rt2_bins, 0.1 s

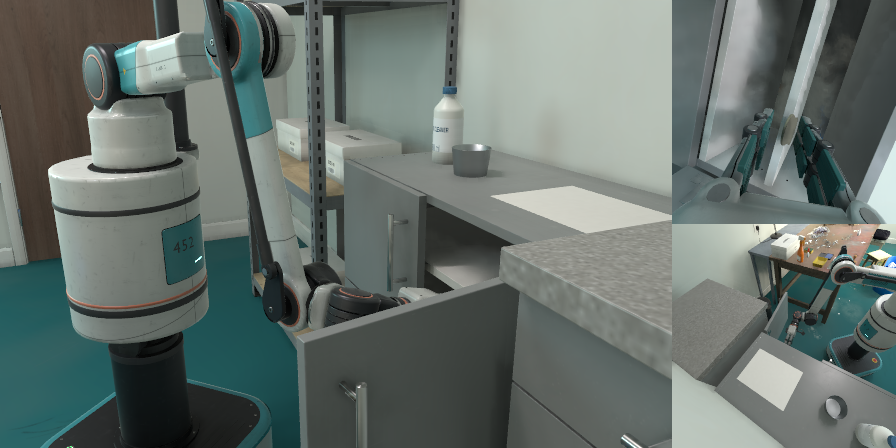R 742 -33 2, 55 78 -28, 16 23 96, 38. Camera 891 -923 443, -39 87 -30, 91 40 -2

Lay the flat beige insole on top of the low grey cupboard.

0 128 128 128 128 128 128 255
